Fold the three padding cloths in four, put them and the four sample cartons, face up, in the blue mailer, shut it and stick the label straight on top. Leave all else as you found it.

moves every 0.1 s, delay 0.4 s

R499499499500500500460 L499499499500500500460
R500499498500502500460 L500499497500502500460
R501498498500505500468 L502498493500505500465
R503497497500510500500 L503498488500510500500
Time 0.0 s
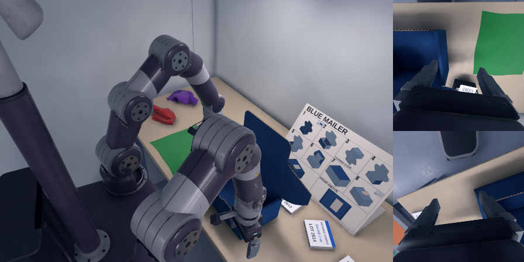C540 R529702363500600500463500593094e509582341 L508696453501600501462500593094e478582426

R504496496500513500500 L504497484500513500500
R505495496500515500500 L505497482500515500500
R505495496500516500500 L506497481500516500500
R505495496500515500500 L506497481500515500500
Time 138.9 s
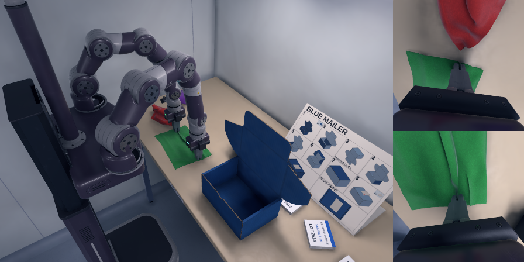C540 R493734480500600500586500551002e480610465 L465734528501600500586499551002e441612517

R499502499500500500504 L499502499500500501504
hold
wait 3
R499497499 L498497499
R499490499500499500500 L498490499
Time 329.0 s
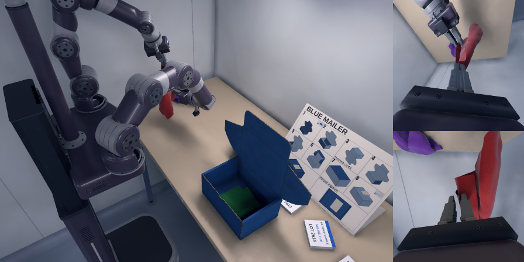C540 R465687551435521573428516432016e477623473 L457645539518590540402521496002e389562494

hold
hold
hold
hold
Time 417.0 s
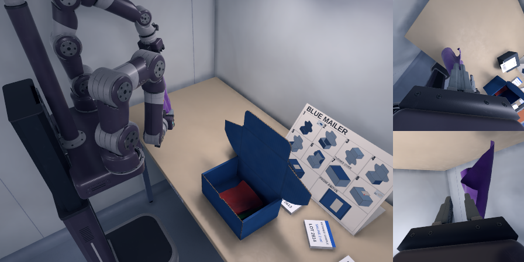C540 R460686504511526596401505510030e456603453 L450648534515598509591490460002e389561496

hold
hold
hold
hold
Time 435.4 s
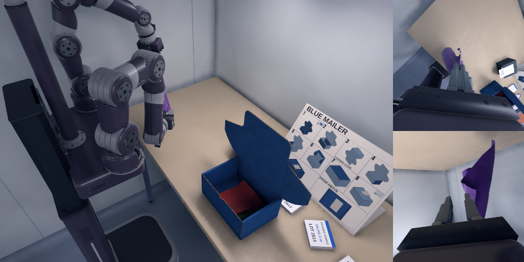C540 R460686504511526596401505510030e456603453 L448648535513598511595490471002e389561496

L498499499500495500500e498500499
L498500499500495500500e498500500
L498500499500495500500e499499500
L498499499500495500500e499499500
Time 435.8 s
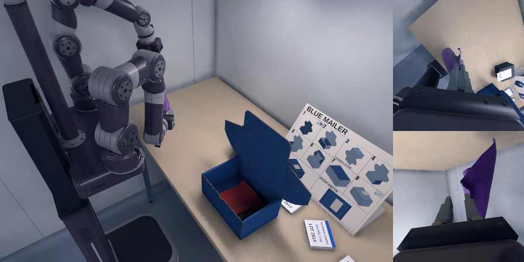C540 R460686504511526596401505510030e457603454 L447648535513598512597490479002e388560496

L498499499501495500500e499500500
L497500499501495500500
R500499499 L497500499500496500500
L498500499500495500500
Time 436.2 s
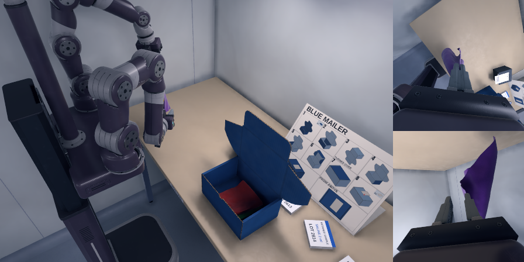C540 R460686504511526596401505510030e457603453 L447648535512598513599490486002e388560495

L498500499500495500500
L497499498500495500500
L497499498500495500500
L498500498500495500500
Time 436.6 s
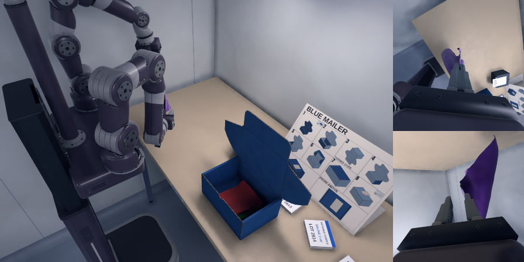C540 R460686504511526596401505510030e457603453 L446649535511598515599490493002e387560495

L498500499500495501500
L497499499500495500500
L498499498500495500500
L498500498500495500500
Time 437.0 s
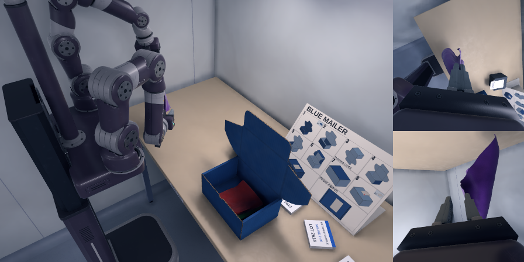C540 R460686504511526596401505510030e457603453 L445649535510598515599489500002e387560495

L498500498500495500500
L498499498500495500500
L498499498500496500500
L498500498500496500500
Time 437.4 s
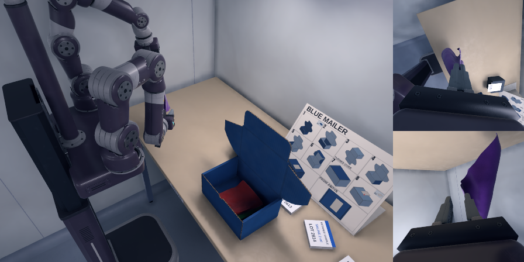C540 R460686504511526596401505510030e457603453 L444649535509598516599490509002e387560494

L498500498500495500500
L498499498500495500500
L498499498500495500500
L498500498500495500500
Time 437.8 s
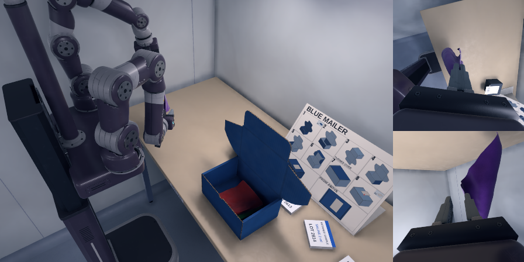C540 R460686504511526596401505510030e457603453 L443649534508598516598490515002e386560494

L499500497500495500500
L499500497500495500500
L498500497500495500500
L498499497500495500500
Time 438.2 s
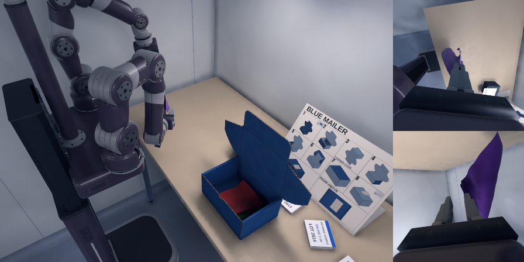C540 R460686504511526596401505510030e457603453 L443649534506598517597490523002e386560494

L498499497500495500500
L499500497500496500500
L499500498500497500500
hold
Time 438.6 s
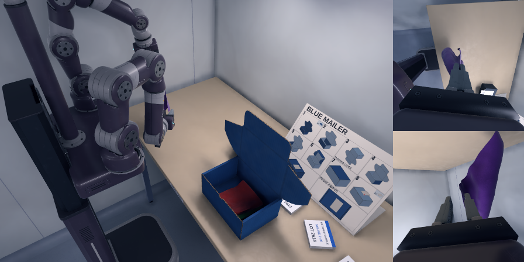C540 R460686504511526596401505510030e457603453 L442649533505598517595490530002e386560494

hold
hold
hold
hold
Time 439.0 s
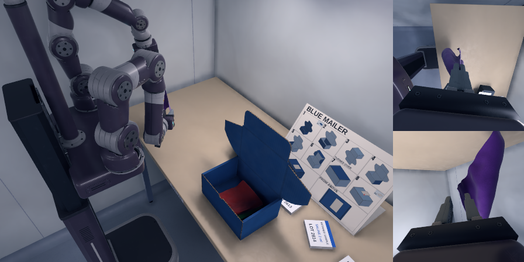C540 R460686504511526596401505510030e457603453 L442649532504598518593490536002e386560494

hold
hold
hold
hold
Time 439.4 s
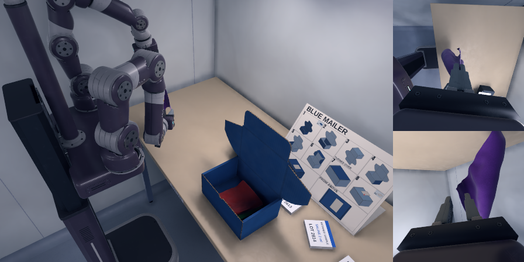C540 R460686504511526596401505510030e457603453 L442649532504598518593490536002e386560494

hold
hold
hold
hold
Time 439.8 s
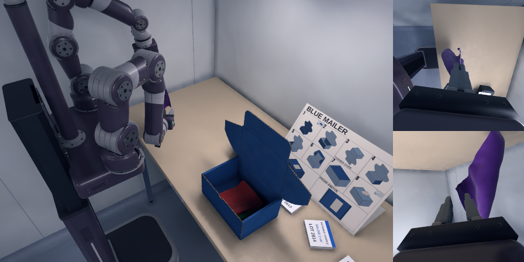C540 R460686504511526596401505510030e457603453 L442649532504598518593490536002e386560494

hold
hold
hold
hold
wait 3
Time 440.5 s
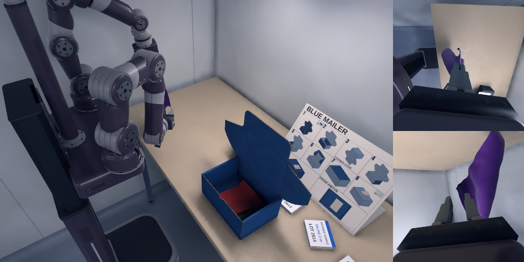C540 R460686504511526596401505510030e457603453 L442649532504598518593490536002e386560494

hold
hold
hold
hold
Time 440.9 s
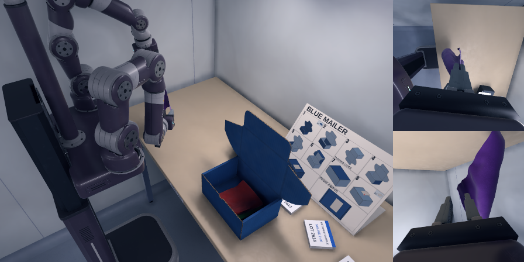C540 R460686504511526596401505510030e457603453 L442649532504598518593490536002e386560494

hold
hold
hold
hold
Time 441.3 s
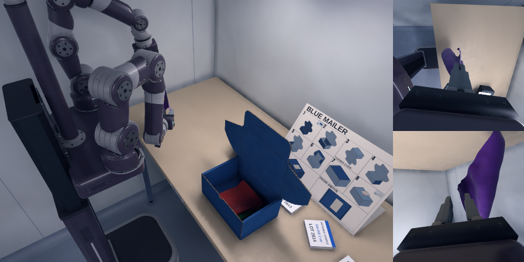C540 R460686504511526596401505510030e457603453 L442649532504598518593490536002e386560494

hold
hold
hold
hold
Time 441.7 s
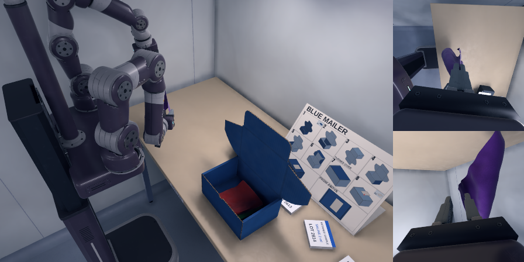C540 R460686504511526596401505510030e457603453 L442649532504598518593490536002e386560494

hold
hold
hold
hold
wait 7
